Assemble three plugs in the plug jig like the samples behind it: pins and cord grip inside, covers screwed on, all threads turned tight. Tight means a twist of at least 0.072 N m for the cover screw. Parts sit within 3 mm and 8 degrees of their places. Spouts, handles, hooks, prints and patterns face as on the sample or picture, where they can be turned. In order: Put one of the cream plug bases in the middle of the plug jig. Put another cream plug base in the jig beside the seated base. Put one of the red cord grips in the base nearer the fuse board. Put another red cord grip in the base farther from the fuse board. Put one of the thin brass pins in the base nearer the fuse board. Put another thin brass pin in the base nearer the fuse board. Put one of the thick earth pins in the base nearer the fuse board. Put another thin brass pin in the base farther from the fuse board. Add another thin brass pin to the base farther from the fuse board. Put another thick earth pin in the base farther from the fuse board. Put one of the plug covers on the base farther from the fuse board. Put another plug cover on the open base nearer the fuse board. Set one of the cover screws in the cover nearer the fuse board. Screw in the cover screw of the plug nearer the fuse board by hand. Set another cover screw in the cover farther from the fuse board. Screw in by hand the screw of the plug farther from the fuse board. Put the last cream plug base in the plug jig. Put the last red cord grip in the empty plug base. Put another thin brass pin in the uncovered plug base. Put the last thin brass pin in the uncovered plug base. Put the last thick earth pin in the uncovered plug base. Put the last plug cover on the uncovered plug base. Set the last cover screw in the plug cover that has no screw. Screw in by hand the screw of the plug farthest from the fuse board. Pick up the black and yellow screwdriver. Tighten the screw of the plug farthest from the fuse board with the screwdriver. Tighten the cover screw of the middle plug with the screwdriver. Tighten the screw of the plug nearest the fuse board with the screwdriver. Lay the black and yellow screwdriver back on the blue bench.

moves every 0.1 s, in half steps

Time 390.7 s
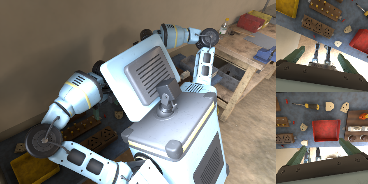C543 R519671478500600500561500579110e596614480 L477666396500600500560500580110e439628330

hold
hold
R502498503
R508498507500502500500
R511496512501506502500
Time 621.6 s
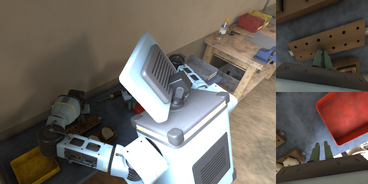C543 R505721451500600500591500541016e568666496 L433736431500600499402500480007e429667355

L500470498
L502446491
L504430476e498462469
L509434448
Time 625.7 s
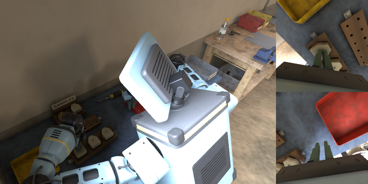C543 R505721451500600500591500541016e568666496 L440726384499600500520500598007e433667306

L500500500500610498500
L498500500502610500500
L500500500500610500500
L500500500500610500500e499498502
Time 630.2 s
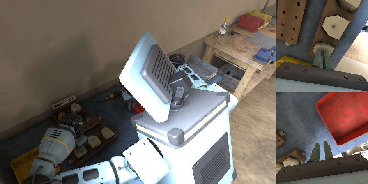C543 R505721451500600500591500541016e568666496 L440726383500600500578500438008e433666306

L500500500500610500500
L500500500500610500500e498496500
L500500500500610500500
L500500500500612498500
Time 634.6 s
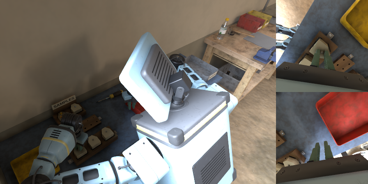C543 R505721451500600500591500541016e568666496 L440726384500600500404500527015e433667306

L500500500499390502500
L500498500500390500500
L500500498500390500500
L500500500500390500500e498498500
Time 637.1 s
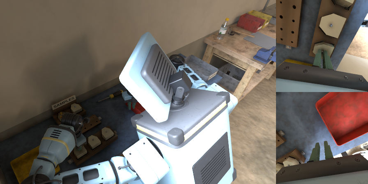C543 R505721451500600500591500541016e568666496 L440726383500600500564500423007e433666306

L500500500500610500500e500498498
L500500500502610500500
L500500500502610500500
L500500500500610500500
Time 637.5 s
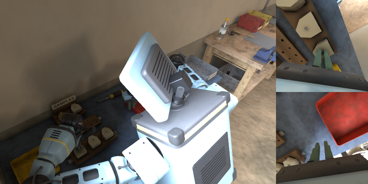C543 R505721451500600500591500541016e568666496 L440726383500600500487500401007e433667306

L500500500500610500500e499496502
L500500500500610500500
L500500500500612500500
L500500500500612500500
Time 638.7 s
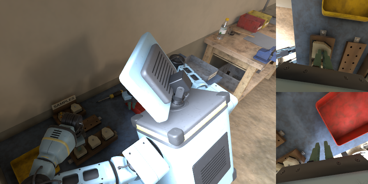C543 R505721451500600500591500541016e568666496 L440726384500600500450500586007e433667306

L500500500500610500500e500498498
L500500500502610500500
L498500500500610498500
L500500500500610500500e498498500
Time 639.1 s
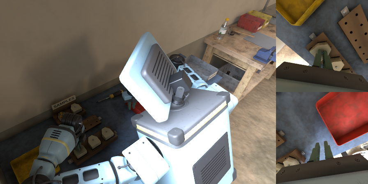C543 R505721451500600500591500541016e568666496 L440726384500600500529500596007e433667306

L500500500500612500500
L500500500500612500500
L500500500500610500500
L500500500500610500500e500496500
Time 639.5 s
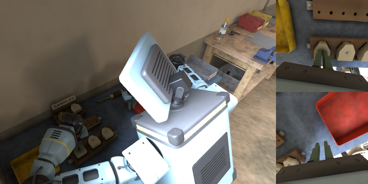C543 R505721451500600500591500541016e568666496 L440727384500600500590500543007e433667306

L500500500500604498510
L500500500500566500508
L500502500500516500500
L500500500500456500500
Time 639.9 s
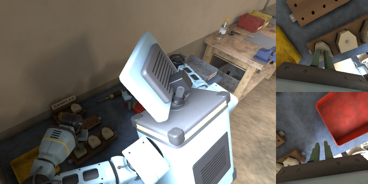C543 R505721451500600500591500541016e568666496 L440727384500600500599500511015e433667306

L500500500500412500500
L500500500500394500500e498496500
L500500500500390500500
L500498500500388500500
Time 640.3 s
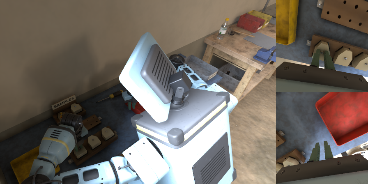C543 R505721451500600500591500541016e568666496 L440727384500600500562500578015e433667306

L500500500498388500500
L500502500498390500500e498496500
L500500500500390500500
L500500500500390500500
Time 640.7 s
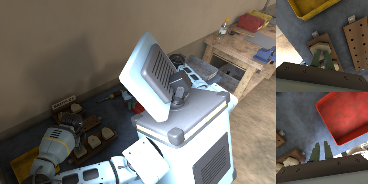C543 R505721451500600500591500541016e568666496 L440727384500600500484500599015e433666306

L500500498500390500500
L500500500500388502500e500496498
L500500500500388502500
L500500500500390500500
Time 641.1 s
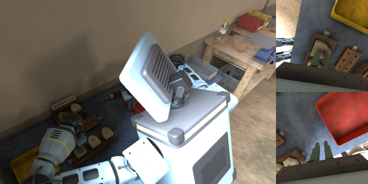C543 R505721451500600500591500541016e568666496 L440727384500600500417500555015e433666306

L500500500500390500500
L500500500500390500500e498496500
L500500500500390500500
L500500500500390500500
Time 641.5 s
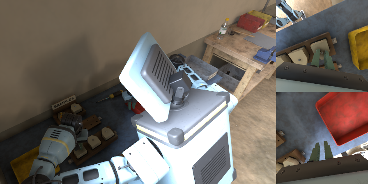C543 R505721451500600500591500541016e568666496 L440727383500600500403500476015e433666306

L500500500498388500500
L500500500498388500500e499496502
L500500500500390500500
L500500500500390500500
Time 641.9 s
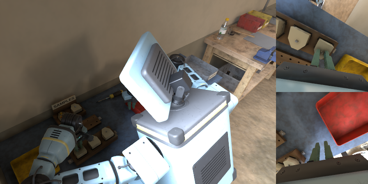C543 R505721451500600500591500541016e568666496 L440727384500600500452500412015e433666306

L500500500500390500500
L500500500500390502500e498496500
L500500500498390500500
L500500500500390500500
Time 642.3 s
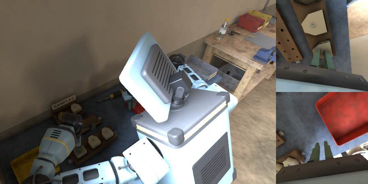C543 R505721451500600500591500541016e568666496 L440727384500600500532500405015e433666306

L500500500500390500500
L500500500500388500500e498496500
L500500500498396500500
L500500500500436500500
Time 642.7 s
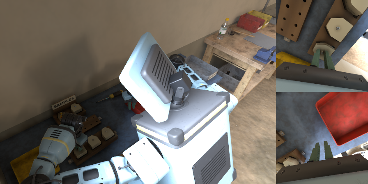C543 R505721451500600500591500541016e568666496 L440727384500600500589500454015e433666306

L500500500500476500500
hold
L500500500500500500485
L500500500500502500500
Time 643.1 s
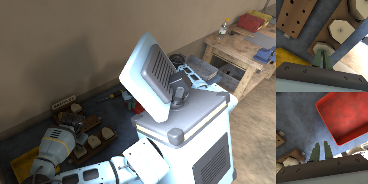C543 R505721451500600500591500541016e568666496 L440727383500600500591500458008e433666306

hold
hold
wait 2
L500500500500546500500
L500500500500592500500
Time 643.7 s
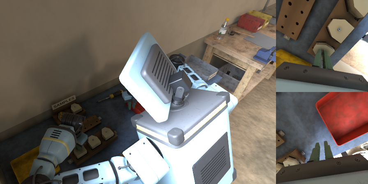C543 R505721451500600500591500541016e568666496 L440727383500600500584500446007e433666306

L500500500500608500500e498498500
L500500500500610500500
L500500500500610500500
L500500500500610498500e498500500
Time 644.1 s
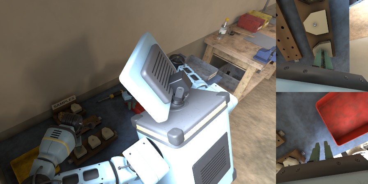C543 R505721451500600500591500541016e568666496 L440727384500600500518500402007e433667306

L500500500500612498500
L500500500500612500500
L500500500502610500500e500498498
L500500500502610500500
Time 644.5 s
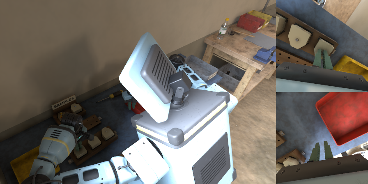C543 R505721451500600500591500541016e568666496 L440727384500600500440500420007e433667306

L500500500500610500500
L500500500500610500500e499498502
L500500500500610498500
L500500500500610498500
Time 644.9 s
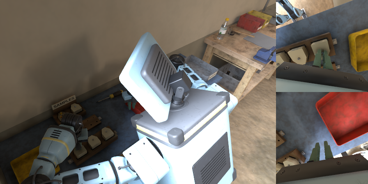C543 R505721451500600500591500541016e568666496 L440727384500600500400500490007e433666306

L500500500500612500500
L500500500500612500500e500498498
L500500500500610500500
L500500500500610500500
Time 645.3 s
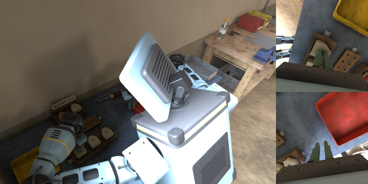C543 R505721451500600500591500541016e568666496 L440727384500600500426500567007e433667306

Re500500502 L500502498500610498500e500498500
L500500500500610498500
L500500500500610500500
L500500500500612500500
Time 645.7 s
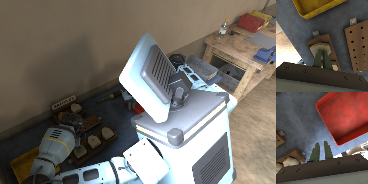C543 R505721451500600500591500541016e568666496 L440727384500600500488500599007e433667306

L500500500500612500500e500498500
Re500506500 L500500500500610498500
L500500500500610498500
L500502500500610500500
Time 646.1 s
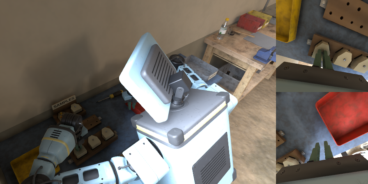C543 R505721451500600500591500541016e568667496 L440727384500600500565500576007e433667306

L500500500500610500500e498496500
L500500500500604500510
L500500500500566500508
hold
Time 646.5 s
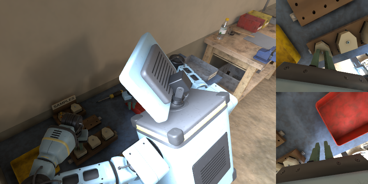C543 R505721451500600500591500541016e568666496 L440727384500600500600500509017e433667306

hold
L500500500500492500500
L500500500500456500500
L500500500500416500500
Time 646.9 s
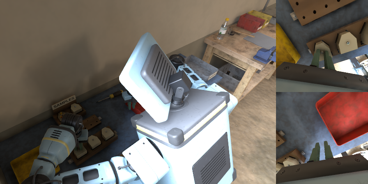C543 R505721451500600500591500541016e568666496 L440727384500600500598500519015e433667306

L498500500500398500500e498496500
L498500500500394500500
L500500500500394500500
L502500500500394500500
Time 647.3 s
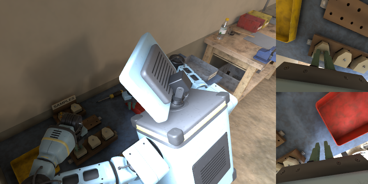C543 R505721451500600500591500541016e568666496 L440727384500600500557500582015e433667306

L500500500500394500500e498496500
L500500500500394500500
L500500500500394500500
L500500500498392500500
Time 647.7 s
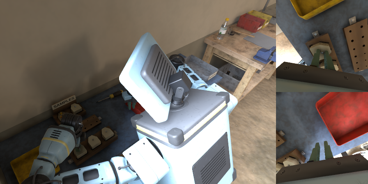C543 R505721451500600500591500541016e568666496 L440727384500600500481500598015e433667306

L500500500498392500500e499498502
L500500500500394502500
L500500500500394502500
L500500500500394500500e500496498
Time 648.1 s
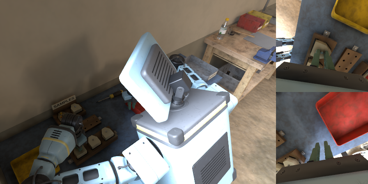C543 R505721451500600500591500541016e568666496 L440727384500600500416500555015e433667306

L500500500500394500500
L500500500500394500500
L500502500500394500500
L500500500500394500500e498498500
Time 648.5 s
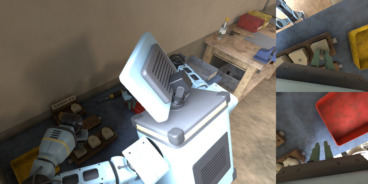C543 R505721451500600500591500541016e568666496 L440727384500600500401500489015e433667306

L500500500498394500500
L500498500498394500500
L500500500500394500500
L500500500500394502500e500496498
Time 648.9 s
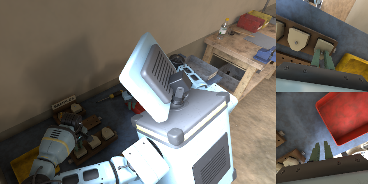C543 R505721451500600500591500541016e568666496 L440727384500600500439500421015e433667306

L500500500499394502500
L500500500500394500500
L500502500500392500500
L500500500500392500500e498496500
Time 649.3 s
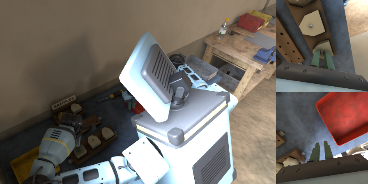C543 R505721451500600500591500541016e568666496 L440727384500600500513500401015e433667306

L500500500500394500500
L500498500500402500500
L500500500500438500500
hold
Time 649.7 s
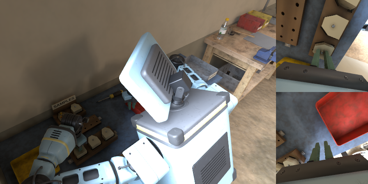C543 R505721451500600500591500541016e568666496 L440727384500600500578500438015e433667306

L500500500500496500500
L500500500500500500485
hold
hold
